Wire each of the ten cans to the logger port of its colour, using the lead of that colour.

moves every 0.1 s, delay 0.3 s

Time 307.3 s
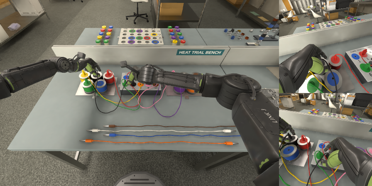C550 R489617373454588512515495599018t515523625i515569626m506543574r490540566l479540559e579564310 L442617388546588510506508401015t515474624i515432625m507456576r490460566l478461560e392551291 E500550

R547504480499498485500t499497501i499505501m500500501r500500501l500500501e528485490 L516503469500501517500
R546502480499499485500 L517502468500501518500
R546503479499499486500 L517502467500501518500
R546504479499498486500 L517503467500501518500
R546504480500498485500e524490485 L517505466500500518500e517494515
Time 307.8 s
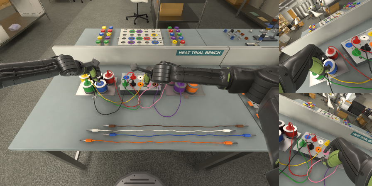C550 R514616363479597511511491599010t515529623i516564625m506543573r490540565l478539559e594556305 L448616372515598510502509400016t515475624i515432625m507456575r490460566l478461560e391546290 E500550

R546504480500499485500e522491485 L516506467500500518500
R546505480499499486500e523492483 L515506469500501518500
R545506479499499486500 L515508470499501517500
R545507479499499485500 L513508474499500515500
R545509479499499485500 L511509478500500513500
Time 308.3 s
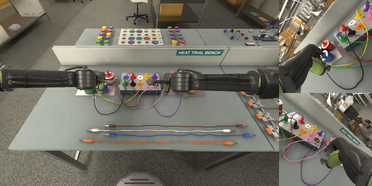C550 R537618353503599510506489599015t515525624i515568625m506543574r490540566l478539560e605552299 L455618356485598510499510401016t515475624i515432625m507456575r490460566l478461560e396544296 E500550

R544510480499498485500e518498481 L509509479500500512500
R544511480499498485500e516498481 L509509479500500511500
R544511480500499484500 L509509480500500511500
R544511479500499484500 L509511480499501512500
R544511479499499485500 L509511480499501512500
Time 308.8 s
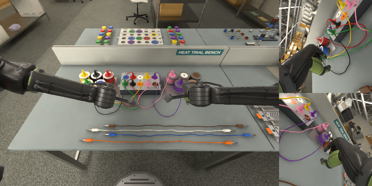C550 R565623342532594510499490599015t515525624i515568625m506543574r490540566l478539560e618551286 L460623342457590510495509401016t515475624i515432625m507456575r490460566l478461560e413546307 E500550

R544511479499498485500 L508511481500500512500e531512510
R544511480500498484500e515510472 L507510482500500511500e531512508
R544511480500499484500e515514469 L507510483500500510500e528513506
R544512479499499485500e513511469 L507510483500500509500e526515504
R543512480500499487500e511507469 L507510482500500509500e526516503
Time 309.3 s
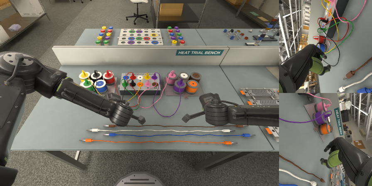C550 R590629331557582511494491599015t515525624i515568625m506543574r490540566l478539560e627555272 L464629332439578511492507401016t515475624i515432625m507456575r490460566l478461560e429553313 E500550

R541511481500499489500e509503471 L508512480500500510500e529517502
R538511483500499491500 L508515479500500510500e537515500
R530509486500499494500 L506513483500500507500e532507500
R521507489500500497500 L504508489500500504500e522504499
R510503494 L501504494e510500500
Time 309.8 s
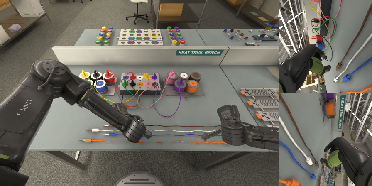C550 R612635322573567512490493599015t515525624i515568625m506543574r490540566l478539560e632558259 L468634323427567511491506401016t515475624i515432625m507456575r490460566l478461560e441560314 E500550

R502500498 Le502500500
hold
hold
hold
hold
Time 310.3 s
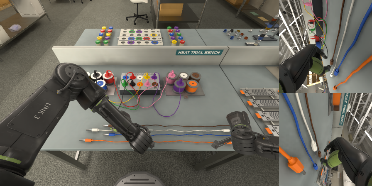C550 R623638318577563512489494599015t515525624i515568625m506543574r490540566l478539560e634557253 L470638318422561511490505401016t515475624i515432625m507456575r490460566l478461560e450562314 E500550

R499498499 L499500499
R498498500
R498498500
hold
hold
R499505499t500505500i500495500 L498505499t500496500i500504500
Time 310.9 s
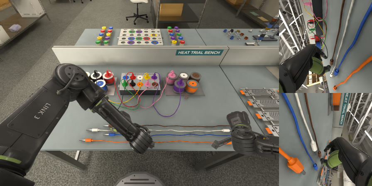C550 R622638318577563512489494599015t515525624i515568625m506543574r490540566l478539560e634557253 L470638318422561511490505401016t515475624i515432625m507456575r490460566l478461560e450562314 E500550

R500510499500499500500 L498511499500501500500
R500511499t500505500i500495500 L499511500t500496500i500505500
R499508499t500504500i500495500 L499508500t500496500i500505500
R499504499t500503500i500495500 L499505499i501505500
Rt501504500i501494500 Lt500497500i500505500
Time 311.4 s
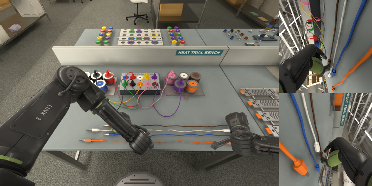C550 R623642318577563513489494599008t515530624i515564625m506543574r490540566l478539560e633558255 L469642318422561511489505401010t515471624i515436625m507456575r490460566l478461560e450565313 E500550

Rt502504500i501494500 L499500498t502496500i501505500
Rt501500500i500498500 L499500497t502496500i501505500
Rt502508498i501491497m500500499r500500499l501500499 Lt502500500i500502499
Rt503516494i503484493m500500497r500500497l501500497 Lt502493498i501510497m500500498r500500499l500500499
Rt504522492i504480491 Lt503485495i503517493m500500497r500500497l501500497
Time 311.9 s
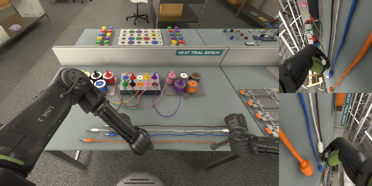C550 R623643318577563513489494599003t514532625i516558626m506543574r490540566l478539560e633559256 L469643318422561512489505401004t513467624i516441626m507456575r490460566l478461560e451566313 E500550

Rm500500497r500500497l501500497 Lt504479493i504522491m500500497
Rt503521492i502480491m500500497r500500497 Lm500500497r500500497l501499497
Rt505521493i499480491m500500497r500500497l500500498 Lm500500497r500500497
R499497500499500502500m500500497r500500497l500500498 L499495500500500498500t503480493m500500497r500500497l500500498
R500484505500501505500t507518494i502483493m500500497r500500497l500500498 L499485503500500494500m500500497r500500497l500500498
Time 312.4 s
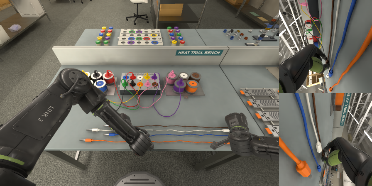C550 R623642319577562513489493599000t513535624i521556625m506543570r490540563l479539556e633559256 L469643318422561512489505401001t514466624i516443625m507456572r490460563l479461557e451566313 E500550

R498472512500501509500t506516495i502486495m500500497l500501498 L499473512500499490500t503483494i502517493m500500497l500500498e481471505
R497465520500501513500t505510497i501492497m500500497r500501497l500501498 L500466521499499486500t503489497i501511496m500500497r500499497l500499498
R495465527501501516500t503510497m500500497 L503466527499499484500t503491497i500509497m500500497l500499498
R493469531501502518500m500501498l500501499 L507470529500499483500m500500497
R490475530501502518500t500510497r499501499l500501499 L513475528500499483500r499499499l500499499
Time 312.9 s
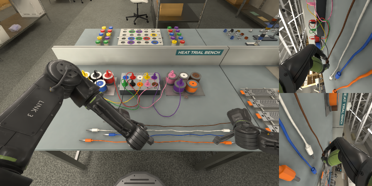C550 R622633324568572511491493599002t515533624i516557625m506544565r490540558l479540552e635554249 L470633323431571511491506401002t513466624i517443625m507456567r490460559l479460553e442555315 E500550

R487480527501501517500 L518479526500499483500m500499498l500499499
R486484523501501516500 L522481524500499482500e487489497
R486486521501502515500i502490497m500501499r500502499 L525483523500499481500r500499499e491492498
R485487520501502515500e498498511 L526485522500500481500
R484488521501501516500e498501511 L526487521500500481500t502488497i502511496r500499499
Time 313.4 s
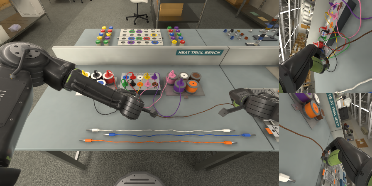C550 R616623338545589510496490599002t516534624i516558625m506545563r490541556l478541551e635552248 L478622337454588509495507400003t514467624i516443625m507455563r490458557l478458551e431546313 E500550

R484489520501501516500 L526488520500499482500t502486496i502514495
R484486521501502516500i501489496 L527485521501499481500t501490497i501509497
R484489520501501515500 L526488520500499481500t502488496i502511496e500504500
R485490521501501515500 L526488520500499481500t502486496i502513495
R485490521501502516500t500510497i502490497 L527487521500499481500t502484495i503516494
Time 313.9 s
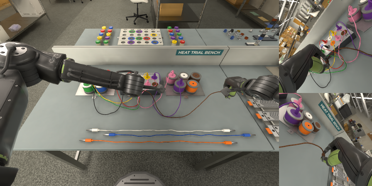C550 R607617350517598510502489599003t515534624i516558626m506546562r490543556l478541551e634551254 L494615349487599508499508400003t514467624i516443625m507455563r490457556l478458551e427545312 E500550

R485490522501502516500 L526489521500499482500t502482494i503517493
R486491524501501516500 L524490520500499482500t503484494i503515494
R487491527501501517500 L522490520501499482500t503482494i503517493
R488493531501502517500e490499524 L519492519501499483500t503480493i503519492
R489494534501502517500 L515494518500499485500t504479492i503520491
